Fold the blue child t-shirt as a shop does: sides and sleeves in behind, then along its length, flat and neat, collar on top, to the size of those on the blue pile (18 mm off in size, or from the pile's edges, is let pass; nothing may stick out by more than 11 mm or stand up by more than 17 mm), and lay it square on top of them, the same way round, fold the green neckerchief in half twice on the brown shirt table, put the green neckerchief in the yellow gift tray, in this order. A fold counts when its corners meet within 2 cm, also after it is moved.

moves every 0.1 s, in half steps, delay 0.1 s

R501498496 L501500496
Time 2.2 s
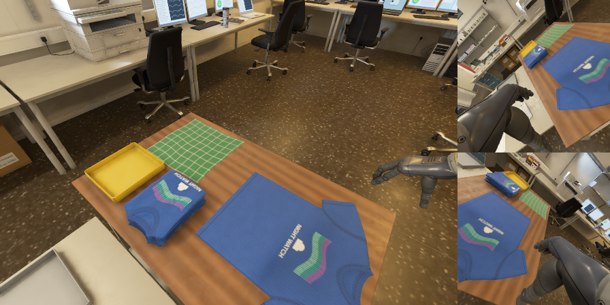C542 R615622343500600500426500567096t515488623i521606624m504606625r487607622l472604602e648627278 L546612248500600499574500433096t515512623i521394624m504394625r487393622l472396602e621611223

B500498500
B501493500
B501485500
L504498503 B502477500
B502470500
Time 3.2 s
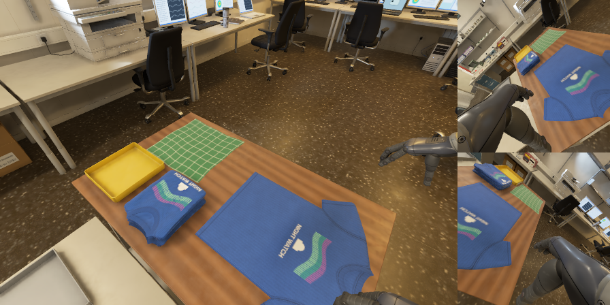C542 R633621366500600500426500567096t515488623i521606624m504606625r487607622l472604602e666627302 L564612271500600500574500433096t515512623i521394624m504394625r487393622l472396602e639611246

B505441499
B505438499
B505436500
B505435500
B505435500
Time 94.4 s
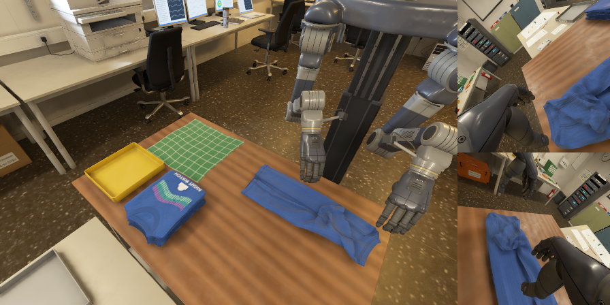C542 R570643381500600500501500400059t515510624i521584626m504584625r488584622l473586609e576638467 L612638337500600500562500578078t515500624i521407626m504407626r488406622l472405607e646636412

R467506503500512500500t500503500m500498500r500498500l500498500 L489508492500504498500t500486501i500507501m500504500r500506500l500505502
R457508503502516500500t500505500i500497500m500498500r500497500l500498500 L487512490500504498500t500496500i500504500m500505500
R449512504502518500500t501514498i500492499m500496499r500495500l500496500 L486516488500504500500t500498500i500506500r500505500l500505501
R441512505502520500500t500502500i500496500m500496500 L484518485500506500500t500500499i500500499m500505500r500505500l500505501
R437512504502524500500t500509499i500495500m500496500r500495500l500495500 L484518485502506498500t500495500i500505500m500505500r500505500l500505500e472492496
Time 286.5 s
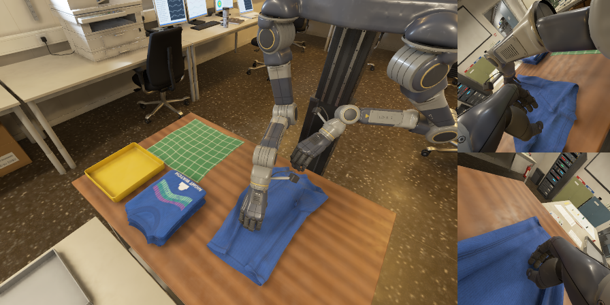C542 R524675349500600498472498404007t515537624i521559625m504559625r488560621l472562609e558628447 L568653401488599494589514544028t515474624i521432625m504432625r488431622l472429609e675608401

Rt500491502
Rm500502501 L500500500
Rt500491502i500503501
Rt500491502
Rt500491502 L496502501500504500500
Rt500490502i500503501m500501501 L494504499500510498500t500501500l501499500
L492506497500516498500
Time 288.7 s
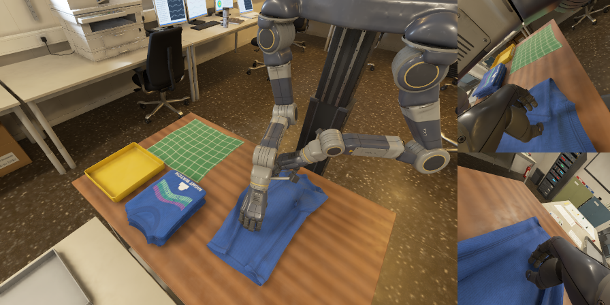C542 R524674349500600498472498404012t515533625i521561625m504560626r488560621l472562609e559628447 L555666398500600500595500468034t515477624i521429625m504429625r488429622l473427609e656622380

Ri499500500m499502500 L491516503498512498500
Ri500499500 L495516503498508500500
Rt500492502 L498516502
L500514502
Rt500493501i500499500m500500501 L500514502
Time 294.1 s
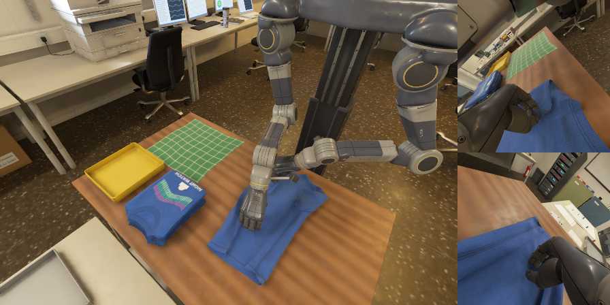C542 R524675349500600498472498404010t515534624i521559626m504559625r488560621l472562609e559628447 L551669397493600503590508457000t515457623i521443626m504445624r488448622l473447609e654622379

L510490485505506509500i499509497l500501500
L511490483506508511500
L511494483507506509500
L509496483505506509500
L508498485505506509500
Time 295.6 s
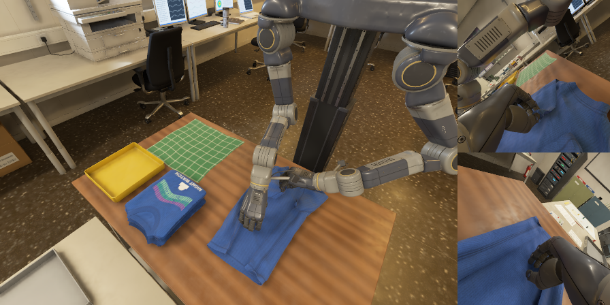C542 R524675349500600498472498404011t515534624i522559625m503559625r488560621l472562609e558628447 L557669386471594520577535447000t515456623i521443626m504445624r488449622l473447609e664615373

L505510495502504502500
Ri499500500 L505510495502504502500
Rt500499500 L503508496
Rt500499499
hold
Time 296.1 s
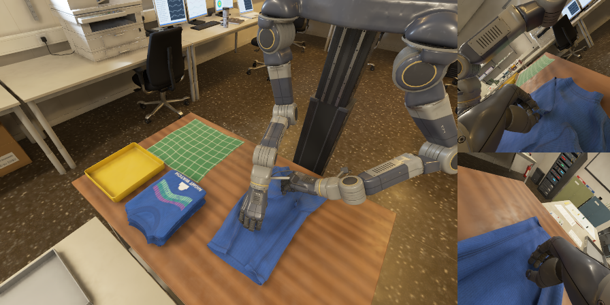C542 R524674349500600498472498404010t515534625i521559625m504560625r488560621l472562609e559628447 L558672384470593522575538445000t515456623i521443626m504445624r488449622l473447609e663616373

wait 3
L500500500
Rr500498500l500498500
Rt501504499i500498499m500499499r500494500l500494500
Rt501508498i500496499m500498499
R499506504t501511497i500495498m500498499
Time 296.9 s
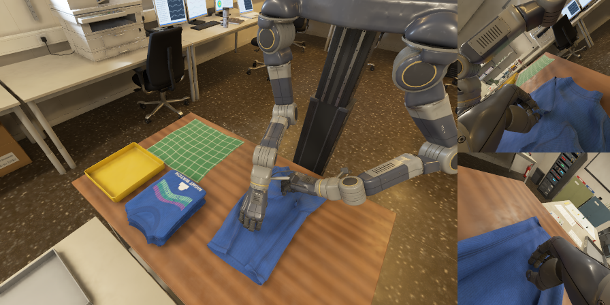C542 R524675349500600498472498404008t515535623i521558625m504559624r488557622l472558609e558628447 L558672384470593522575537445000t515456623i521443626m504445624r488449622l473447609e663616373

Rt501509497i500495498m500498499
Ri500497499m500498500
Rt500501500m500499500
Rt500499501m500500501
Rt500498501i500499500r500499500
Rt500497501i500500501l500499500
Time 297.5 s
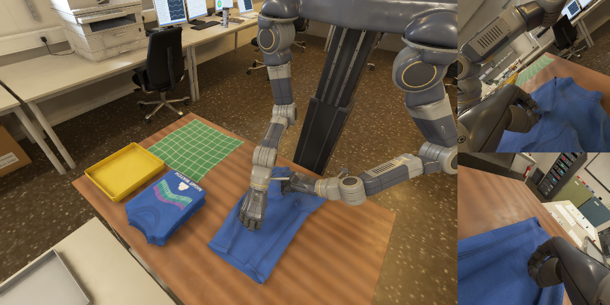C542 R524675349500600498472498404000t515541622i521554624m504556624r488553621l472555609e558628448 L558672384470593522575537445000t515456623i521443626m504445624r488449622l473447609e663616373

Rt500496502i500501501
Rt500496502r500499500
Rl500499500
Rt500496501m500500501r500498500
hold
Rl501499500
Rt500496501 L504500503
L508500503
Ri500502501 L510500504500500498500
L512500504498500498500
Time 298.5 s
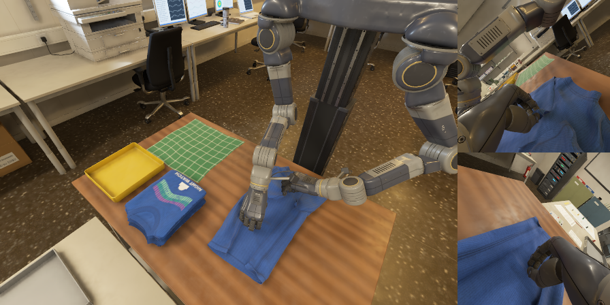C542 R524675349500600498472498404000t515540623i521555624m504556625r488551621l473554609e558628448 L559672384470593522575537445000t515456623i521443626m504445624r488449622l473447609e664615374

L512500502
L512500502498500498500
L510500502499500496500
L506500501t501492497
L504498501496500497500t501496499i499507498m500501500r500498500l500498500
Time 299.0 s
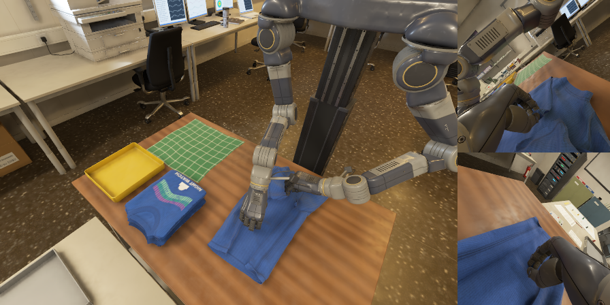C542 R524675349500600498472498404001t515540623i521555625m504556625r488551621l473554609e558628448 L563672384472594521576535445000t515456623i521443626m504445624r488449622l473447609e666613373

L502498502495500495500t500505501i500501499m500497501r500493500l500495500
R499502504 L500498502497500495500t500508502i500499500m500496501r500492500
R499496506t500496501r500501500 L500498502497500495500t500512502i500494500m500493501r500491500l501494499e498496486
R501490506i500503500m500502500r500504500l499503500 L500500502495500495500t500509501i500494500m500495500r500494500l500494500
R501484506t500495501i500505500m500504500r500508500l500506500 L500500502495500493500t500506500i500495500m500496500r500495500l500493500
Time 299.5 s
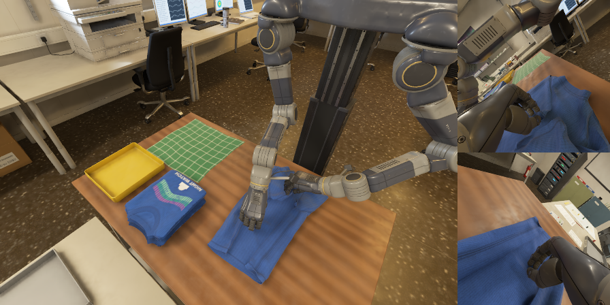C542 R524674349500600498472498404003t515538623i521555625m504556625r488551621l473554609e558628448 L563672384476595518577530444008t515464624i521441626m504441626r488441622l473442609e666613371

R499480506t500496500i500505500m500505500r500509500l500506500 L502498502495500493500t500503500i500497500m500497500r500496500l499493500
R499476506t500496501i500505501m500505501r500508500l500507500 L502496502495500493500t500503500i500497500m500496500r500496500l500494500
R499476506t500497500l500506500e508498499 L502494502493500493500l500496500
R500476510t500497500i500502500m500502500r500503500l500505500 L500488500493498493500t500503500i500497500r500498500l500497500
R500476514l500503500 L500482500493496491500i500498500m500499500
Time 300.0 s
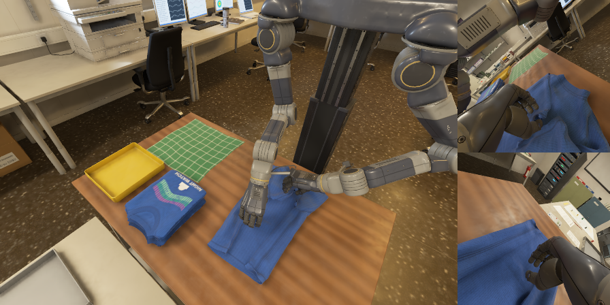C542 R524669350500600498472498404016t515532624i521562626m504562626r488563621l472563609e559628448 L563671383482598513579522442022t515471625i521435625m504434625r488434622l473432609e666612369

R499474520t500498500i500502500m500502500r500502500l500503500 L500476500495494491500t500502500m500499500r500499500
R496470528 L502474498495492493500r500499500l500499500
R496468536498498500500t500498500i500502500m500502500r500502500l500502500 L503476494495490495500i500499500m500499500r500499500
R495468542e452512545 L503476492497488495500e508494501
R494466548500498500500t500498500i500502500m500502500r500502500l500502500e435512551 L504476488499486496500e510494502
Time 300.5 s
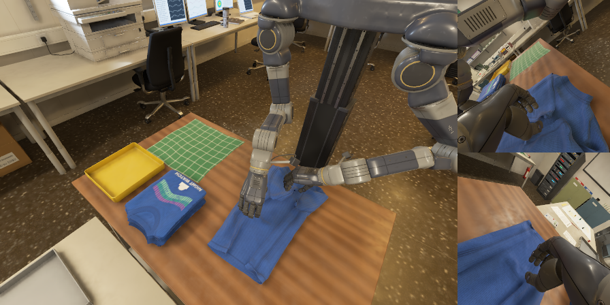C542 R523661357500600498473498404021t515529624i521565625m504565625r488566621l472567609e552631456 L564665382488599507584514448026t515473625i521433625m504433625r488432622l473430609e667611368

R496464552500496500500e427508553 L505474481499482496500
R497466554500496500500t500498500i500502500m500502500r500502500l500502500e428500555 L506474475496480497500t500501500m500499500r500499500l500499500
R497468556500496500500l500502500e432494556 L508474473496478497500
R497468556t500498500i500502500m500502500r500502500l500502500e435490554 L509474469498476498500
R497472556500498500500t500498500e441486553 L510472465500474498500
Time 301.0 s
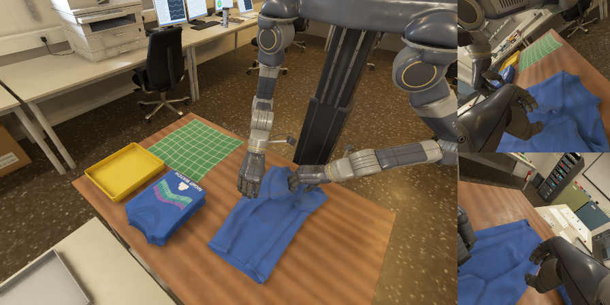C542 R522652371499600497476497403026t515527624i521567625m504567625r488568621l472570609e531630472 L566658375490599503593510464027t515474625i521432625m504432625r488431622l472429609e671609372

R500474553500496500500t500498500i500502500m500502500l500502500 L508472465501474496500
R500476549500496500500r500501500l500501500 L508476465499474496500
R501478545t500499500r500501500l500501500 L508476465498476498500
R503480543500496500500 L507476467498476498500
R507484544t500499500i500501500m500501500r500501500l500501500 L505478468498478498500
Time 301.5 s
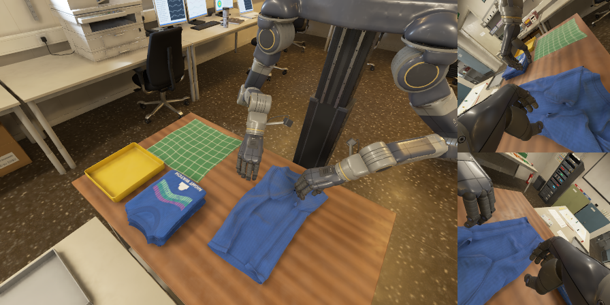C542 R522645384499600496478496403030t515525624i521569625m504569625r488570621l472572609e520625484 L568651364492600501599508487027t515474625i521432625m504432625r488431622l472429609e672610378

R507484546500496500500 L503478468500478498500
R507484546500496498500t500498500i500501500r500501500l500501500 L501478468500478498500
R509486546500496498500e474464547 L501480466500476498500
R509486546500496500500m500501500l500501500e476462547 L500480464498476498500
R510486542500496500500e483462546 L499478465498478498500
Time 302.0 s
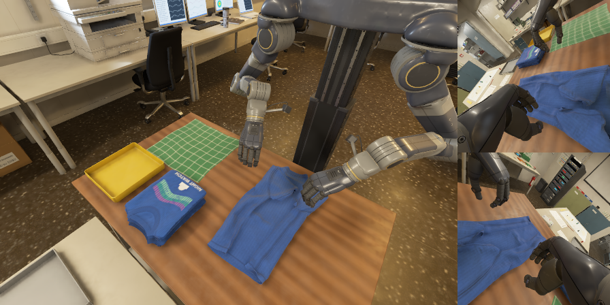C542 R524641396500600496482496402033t515523624i521570625m504570625r488571622l472573609e513615498 L569645355494600500599506510027t515474625i521432625m504432625r488431622l472429609e668614381

R508488538500496500500 L499480469500480498500
R507490533 L498484471500482498500
R506494527502498500500i500501500r500501500 L500488476500484498500
R505496519 L501490484500488498500
R504496511500498500500 L502494490
